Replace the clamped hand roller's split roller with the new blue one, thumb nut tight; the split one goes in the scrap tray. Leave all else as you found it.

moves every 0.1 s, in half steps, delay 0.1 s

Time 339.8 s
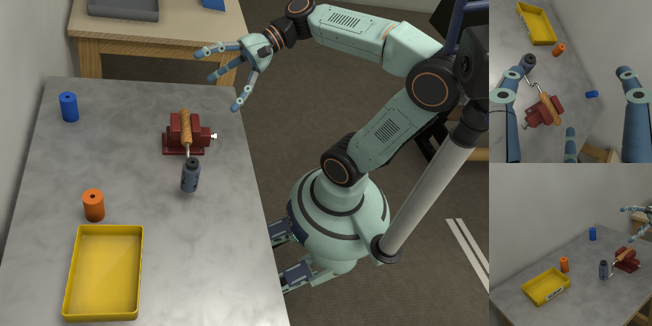C547 R512636439429554455435473571142t500418647i571541647m429541647e615587405

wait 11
B500498501
B499494502
B498488505
B497482507
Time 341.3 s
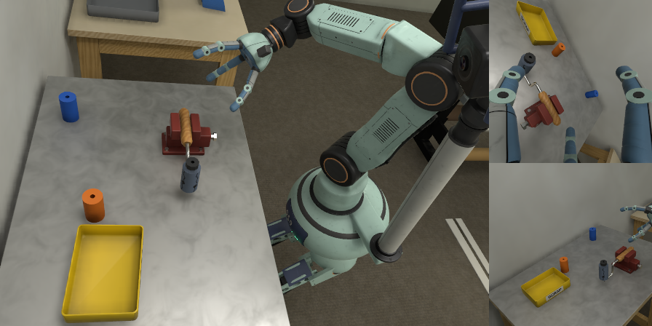C547 R511636440429555455434473571142t500418647i571541647m429541647e614587406

B496476509
B495472511
B494469512
B494466513
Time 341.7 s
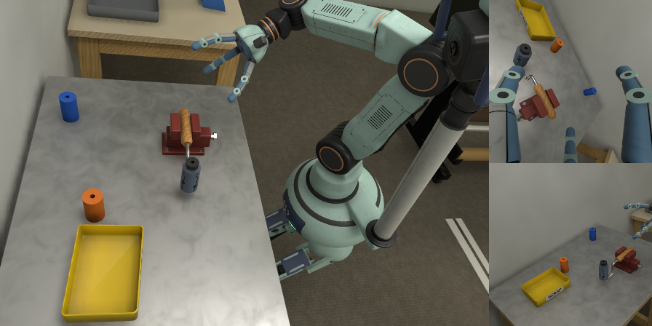C547 R509636448431555453432473569142t500418647i571541647m429541647e613587416

B495466513
B495466513
B494467513
B495469512
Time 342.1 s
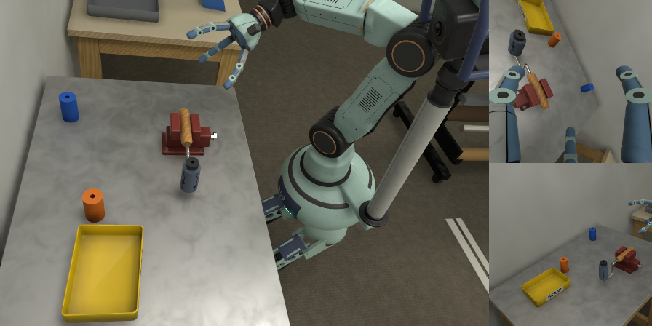C547 R505637460433555450430473566142t500418647i571541647m429541647e611587432

B495472511
B496477509
B497482507
B498488505
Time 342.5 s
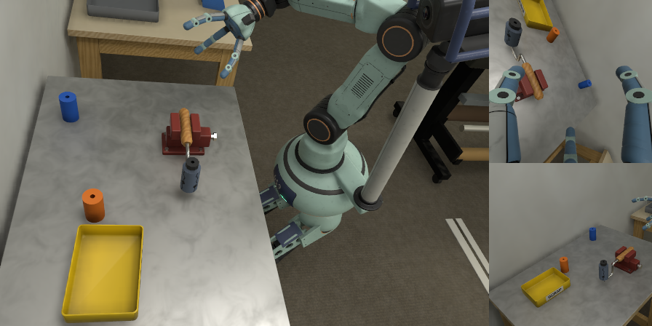C547 R502636468434554448427473563142t500418647i571541647m429541647e609587444

B499494503
hold
hold
hold
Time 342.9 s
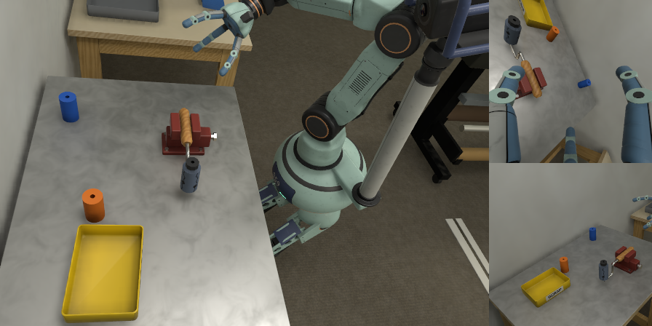C547 R502636470435554447427473563142t500418647i571541647m429541647e608587448

hold
R500500500t500501500i499500500m501500500
R499500494498502496500t500512500i490494500m510494500
R497502488499506490500
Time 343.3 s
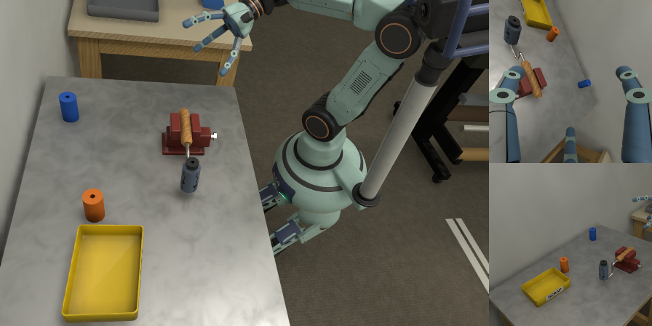C547 R502636470435555447427474563142t500419647i570540647m430540647e608587448

R496504477498510482500t500510499i491495499m509495499
R495506469497514474500t500507499i491495499m509495499
R496508465497516470500t500506500i490495500m510494500
R496506465497518470500t500505500i490494500m510494500
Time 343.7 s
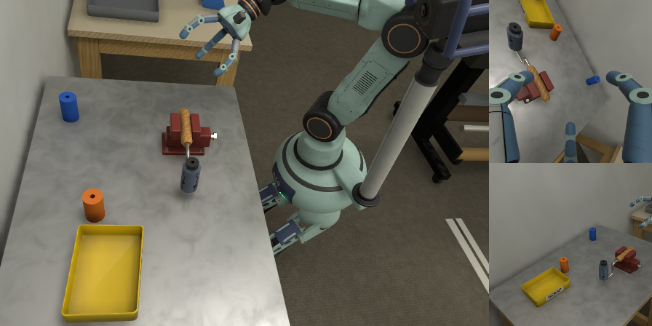C547 R501638464440564452430487570115t500433646i556533646m444533646e611586450

R496506465497520470500t500506500i489494500m511494500
R496508465497522472500t500507500i490494500m510494500
R496508465499522472500t500508500i490494500m510494500
R496508465499522470500t500508500i496497500m504497500
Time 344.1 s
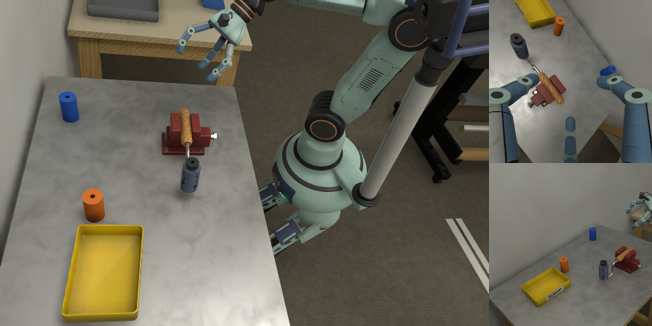C547 R500640457449576460440503580091t500441646i544526647m456525647e615585456

R494508465499524472500t500509500i496497500m504498500
R494508461501526472500t500509500i496498500m504498500
R496508459501524472500t500509500
R497510457501524474500t500511499i484491497m516491497
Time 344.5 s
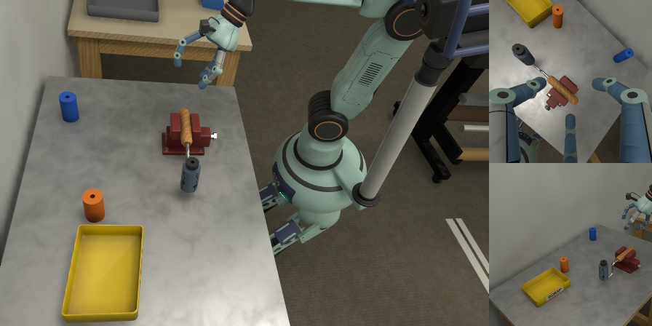C547 R499642449461587469458513590075t500452647i539522647m461522647e611584464

R497510453503526474500t500504500i499500500m501500500
R497510449505528474500
R498508443505528476500i507504501m493504501
R501508440505528476500t500499500
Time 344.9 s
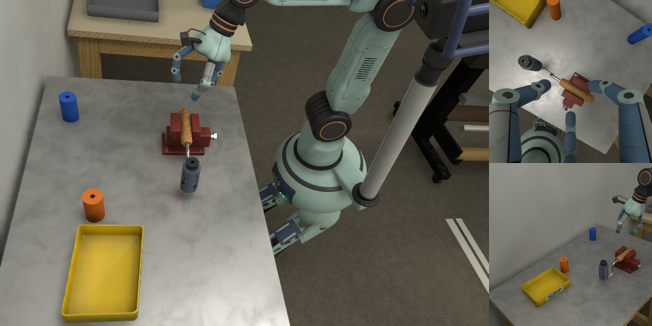C547 R499644439473594479480516597066t500458646i535521646m465521646e602583469

R503510436507528477500
R506510430507528477500
R510510423508528479500
R515512417510528479500
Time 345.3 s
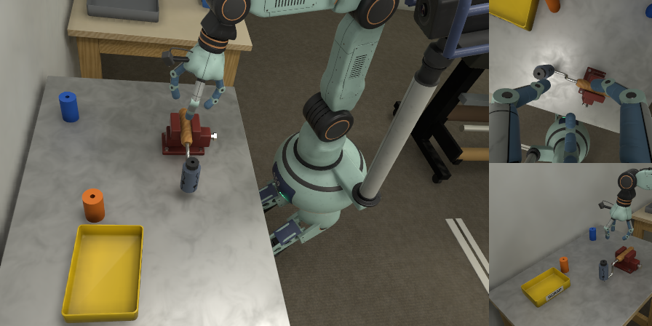C547 R500646424486598489504511599070t500457646i537522646m463522646e589583468

R519518414510528481500
R521530418510526483500
R516554441505518487500
R507574471503510492500
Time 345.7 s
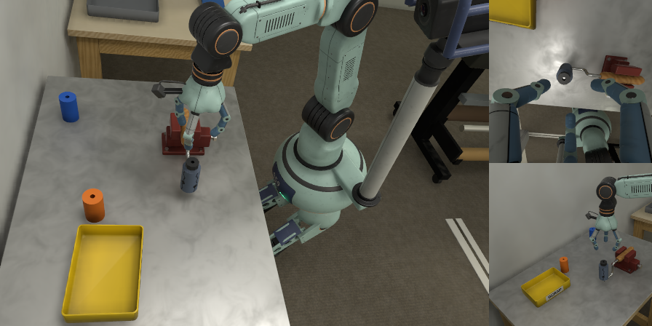C547 R505652407498600500524501597070t500457646i537522646m463522646e576587460

R503564492500504498500
R502542498
R502520500
hold
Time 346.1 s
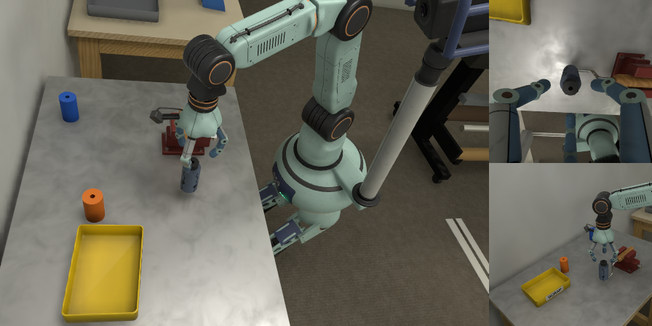C547 R506664404500600500527500596070t500457646i537522646m463522646e573588457

hold
hold
R498506502t500505500i496497500m504497500
R498514502
R498526502500502500500t500505500m504498500
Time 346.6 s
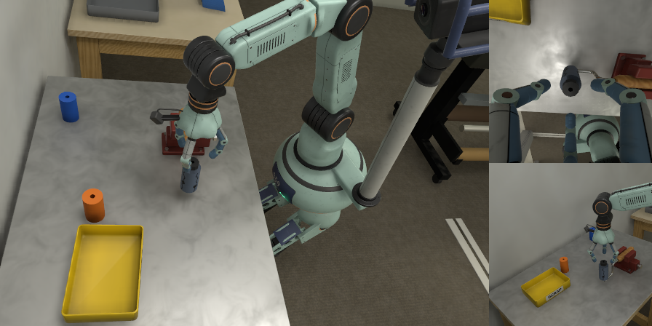C547 R506665405500600500527500596069t500458646i537521646m463521646e573588457

R498532502t500505500i496498500m504498500
R500526502t500505500i496498500m504498500
R500518500t500505500i496498500m504498500
Rt500505500i496498500m504498500
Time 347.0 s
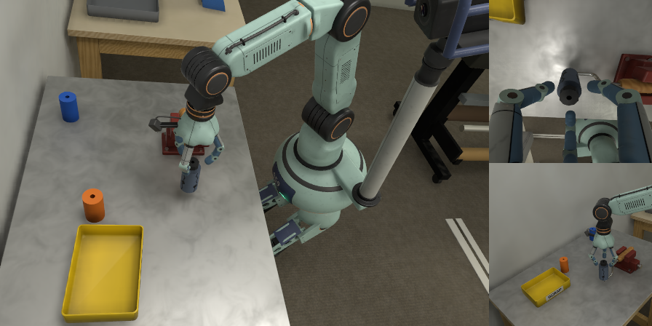C547 R505670405500600500528500596056t500465646i532518647m468518646e572589457

Rt500504500i496498500m504498500
R500500500t500505500i496498500m504498500
Rt500504500i496498500m504498500
Rt500504500i496498500m504498500
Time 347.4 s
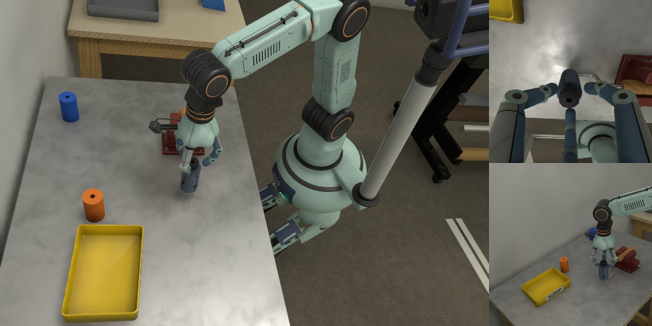C547 R505671405500600500528500596046t500471646i527516646m473516646e572589456

Rt500504500i496498500m504497500
Rt500504500i496498500m504497500
Rt500504500i496498500m504497500
Rt500504500i496498500m504498500
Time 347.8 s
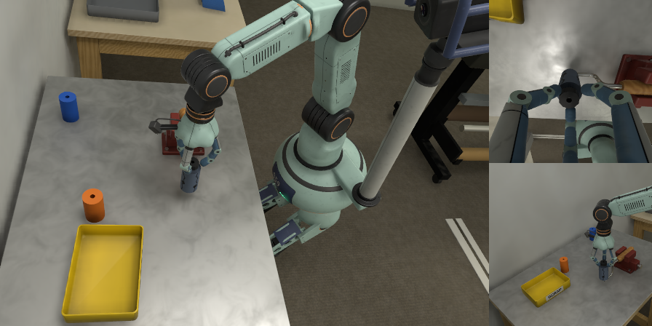C547 R505672405500600500528500596035t500476646i523513646m477513646e572589456

Rt500499500i496497500m504498500
R500500500500498500500t500499500i496497500m502499500
R500500500500496500500i496497500m499500500
R500502500500492500500i496498500m499500500
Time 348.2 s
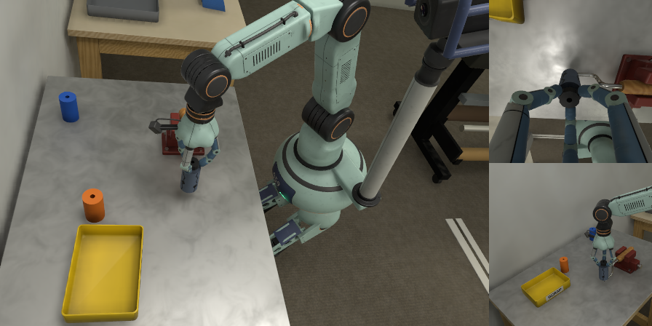C547 R505671405500600500527500596029t500476647i518511647m480511647e572589456

R500502500500486500500t500503499i497498499m504498499
R500500500500480500500t500507497i493496496m510495496
R500500500500474500500
R500500500500466500500t500507497i492494495m509495496
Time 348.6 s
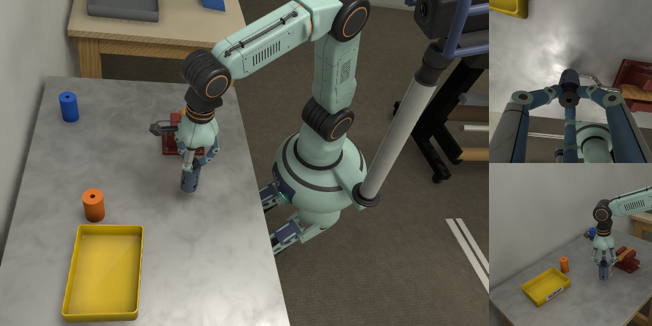C547 R505672405500600500517500599027t500477646i516510647m481511647e572589456

R500500500500458500500t500508497i491492495m511495495
R502498500500450500500t500509496i491490494m513496494
R502498500500446500500t500511496i491488494m516496494
R502498500500442500500t500512495i490485492m518497492
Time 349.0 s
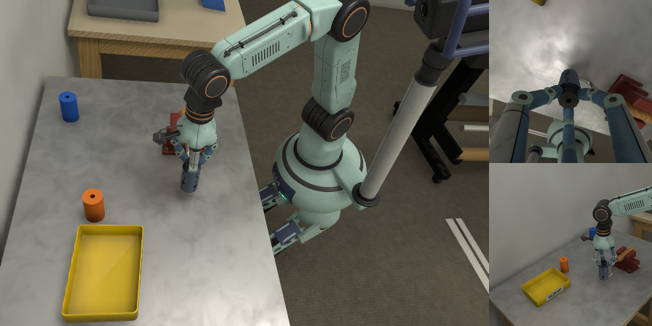C547 R505672405500600500486500599026t500477646i513513646m480507646e572589456

R502498502500434500500t500513495i490484492m520499492
R500498502500416500500m520501492
R500498500500400500500i490483492m519503493
R498498500500392502500i492480492m520507494
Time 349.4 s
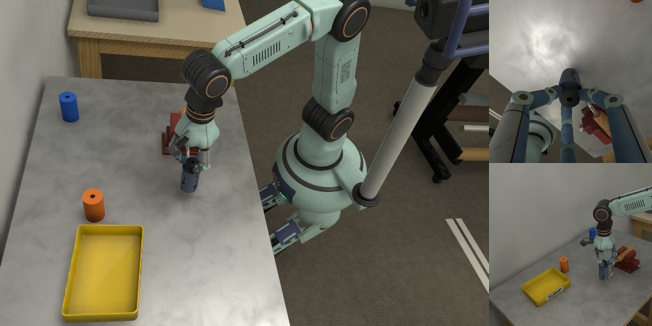C547 R505672405500600500438500579024t500478646i513514646m481502645e572589456

R498498500500390502500i493477492m520508494
R498498500500388500500
R498500498500390500500
R500500496500390500500i485483490m513501495
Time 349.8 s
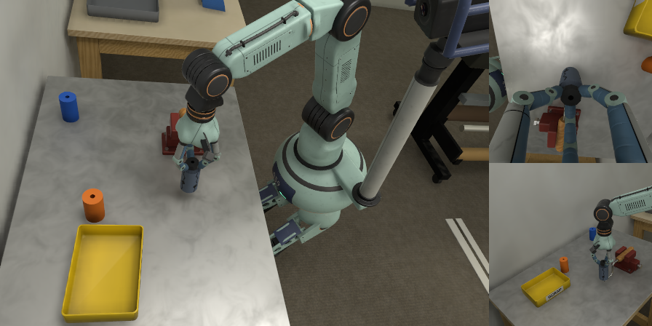C547 R505671405500600500400500509024t500479646i520511647m486509645e572589457

R502500496502390500500
R502500496502390500500m511499495
R504500496500392500500
R506500499500390500500
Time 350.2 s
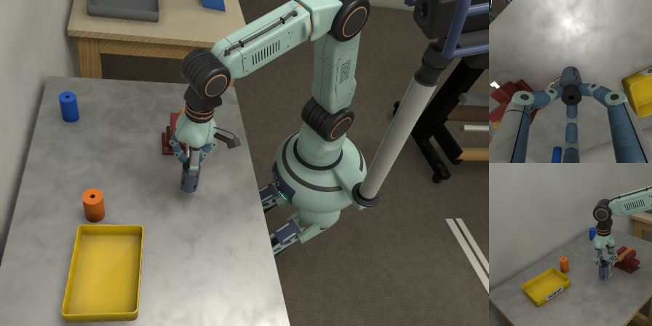C547 R504671405499600500427500432025t500479646i521510647m487510645e572589457

R506500501502392500500
R506500501502390500500
R506500503502390500500t501510495i483483489m511498495
R506500505502390500500
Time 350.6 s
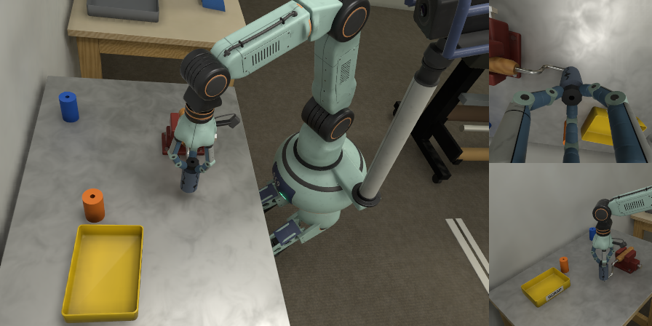C547 R504671404500600499502499400025t500480646i520511647m486511645e572589456

R506500505502392500500
R504500504502390500500
R503500506502398500500t501510496m511498496
R501500508502438500500
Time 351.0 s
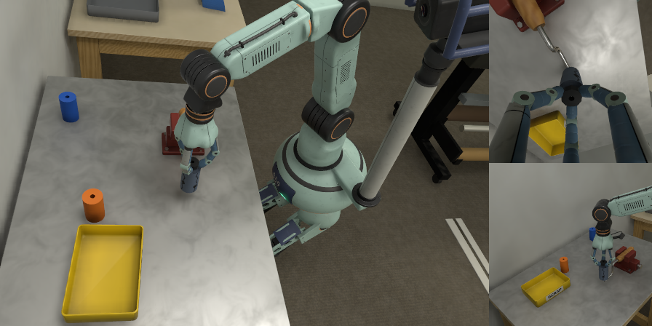C547 R505671404500600500576500434025t500480645i519512647m485511646e572589456

R501500508500478500500
hold
hold
R501502508502504500500t501507497i487489493m508499497
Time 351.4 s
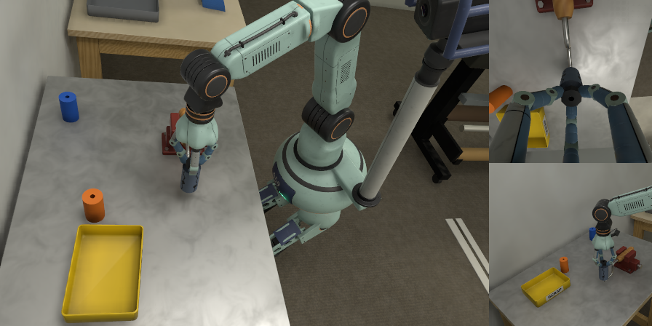C547 R505671404500600499591499458025t500480646i519512647m484511646e572589456

R501502508502506500500t500503499i496495498m503500499
Rt500499500i501500500m499500500
Rt500497500i503501500m498501500
R500502504500508500500t500495500i505502500m497502500
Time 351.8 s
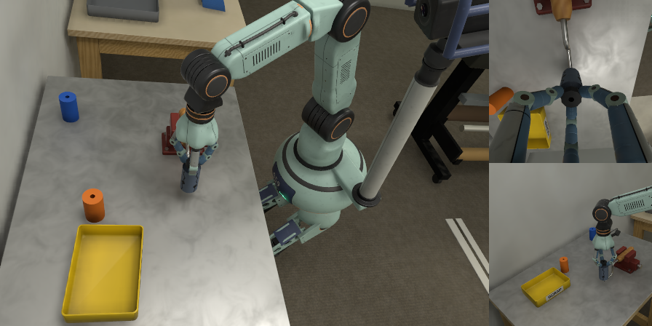C547 R505671404500600500590500456027t500479646i519512647m482512647e572589456

R500502502500518500500t500491500i507503500m493504499
R500500500500552500500t500494500i505502500m493503499
R500500500500588500500
R500500500500606498500m498500501
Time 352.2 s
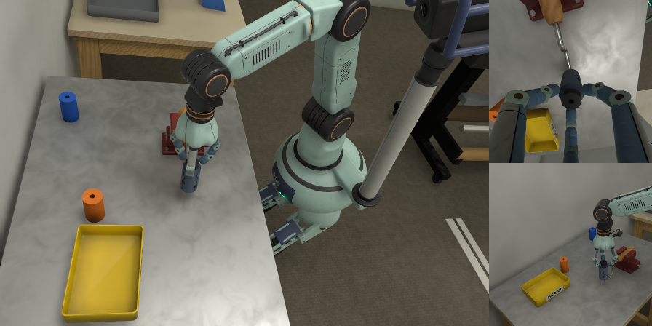C547 R505671405500600500580500440042t500471646i525515647m476515646e572589457

R500500500500606498500t500499501
R500500500500608500500
R500500500500606500500m501499500
R500500500500606498500
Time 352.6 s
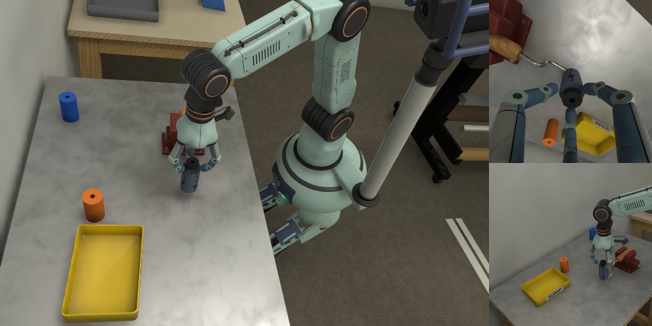C547 R505672405500600500511500401044t500470647i526515647m474516647e572589457

R500500500500608498500
R500500500500606500500
R500500500500606500500
R500500500500606500500
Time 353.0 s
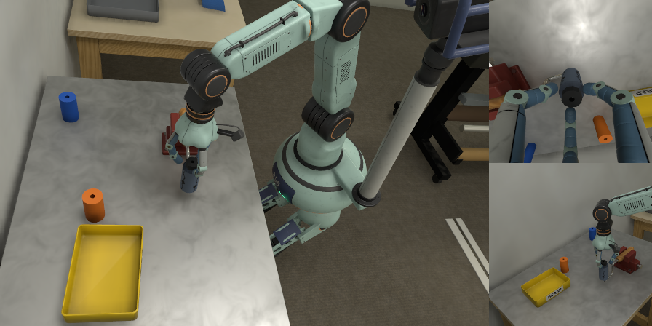C547 R505671405500600500435500424044t500470647i526515647m474515647e572589456

R500500500500606500500
R500500500500606500500
R500500500498608500500
R500500500498608500500
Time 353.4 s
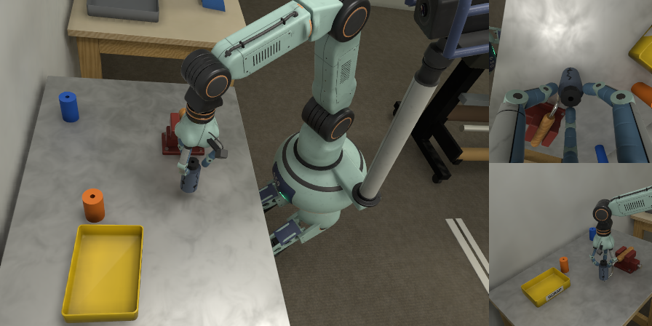C547 R505671405500600501400500495044t500470647i526515647m474515647e572589456

R500500500500606500500
R500500500500606500500
R500500500500606500500
R500500500500606498500
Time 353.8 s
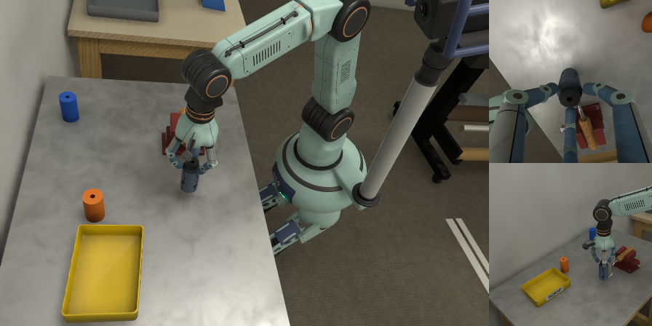C547 R505671405500600500428500570044t500470647i526515647m474515647e572589456

R500500500500606500500
R500500500500608500500
R500500500498608500500
R500500500500608500500
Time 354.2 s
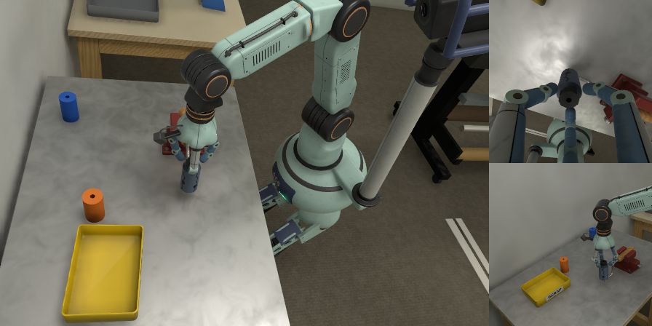C547 R505671405500600500501500600044t500470647i526515647m474515647e572589456

R500500500500598500500
R500500500500560500500
R500500500500522500500
hold
